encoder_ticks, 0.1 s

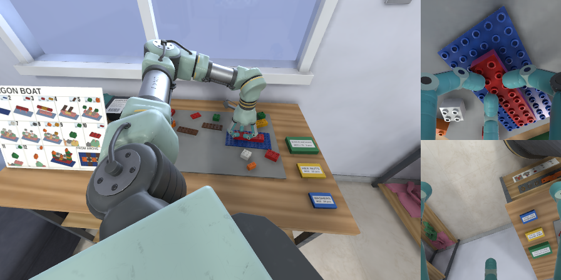R joints 113 35 -79 105 -116 136 114, 425 -153 314, 0 0 -100, 0 100 0, 142, tips 0 -82 147, 71 41 147, -71 41 147. L joints 106 69 -121 101 -114 88 54, 438 445 39, -1 1 -100, 65 76 0, 22, tips 0 23 133, 14 -8 133, -15 -9 133. Torso joints 266. Base. Head 59 46. Camera 66 70 542, 35 60 -72, 86 -51 0
3332,2445,1144,3242,727,3598,3349,142,0,-82,147,71,41,147,-71,41,147,3254,2837,668,3201,756,3044,2661,22,0,23,133,14,-8,133,-15,-9,133,266,0,0,2048,2723,2571

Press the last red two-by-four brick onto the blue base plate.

3332,2445,1144,3242,727,3598,3349,142,0,-82,147,71,41,147,-71,41,147,3253,2838,668,3207,754,3044,2666,7,0,18,130,10,-4,130,-11,-5,130,266,0,0,2048,2722,2571
